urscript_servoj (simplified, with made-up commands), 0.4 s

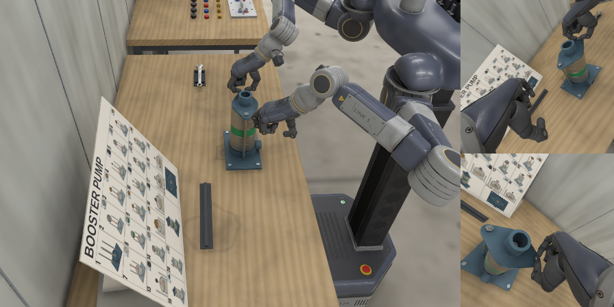R joints 31 102 -89 113 64 -82 86, 460 -63 200, 0 1 -100, 100 0 0, 2, tips 15 35 105, 19 59 107, 6 44 68, -10 41 60, -21 40 54. L joints 76 98 -70 124 92 -68 29, 403 200 254, -1 -1 -100, -91 41 0, 32, tips 15 -14 108, 16 -79 109, 6 -43 74, -10 -40 66, -21 -39 59. Torso joints 550. Base. Camera 588 984 959, -6 -71 -70, -100 7 2
right: servoj([0.5410, 1.7758, -1.5555, 1.9700, 1.1240, -1.4269, 1.4970])
right: rq_move(250)
right: set_thumb([0.015, 0.035, 0.105])
right: set_index([0.019, 0.059, 0.107])
right: set_middle([0.006, 0.044, 0.068])
right: set_ring([-0.010, 0.041, 0.060])
right: set_little([-0.021, 0.040, 0.054])
left: servoj([1.3203, 1.7183, -1.2233, 2.1578, 1.5991, -1.1937, 0.5036])
left: rq_move(170)
left: set_thumb([0.015, -0.014, 0.108])
left: set_index([0.016, -0.079, 0.109])
left: set_middle([0.006, -0.043, 0.074])
left: set_ring([-0.010, -0.040, 0.066])
left: set_little([-0.021, -0.039, 0.059])
set_torso([0.550])
set_base([0.000, 0.000, 0.0000])

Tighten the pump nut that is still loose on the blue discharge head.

right: servoj([0.2936, 1.7926, -1.6141, 1.8211, 1.2045, -1.7928, 2.0455])
right: rq_move(255)
right: set_thumb([0.020, 0.048, 0.099])
right: set_index([0.021, 0.048, 0.101])
right: set_middle([0.006, 0.044, 0.067])
right: set_little([-0.021, 0.040, 0.055])
left: servoj([1.3190, 1.7185, -1.2236, 2.1563, 1.5996, -1.1937, 0.5033])
left: rq_move(169)
left: set_ring([-0.010, -0.040, 0.065])
set_base([0.000, 0.000, 0.0001])
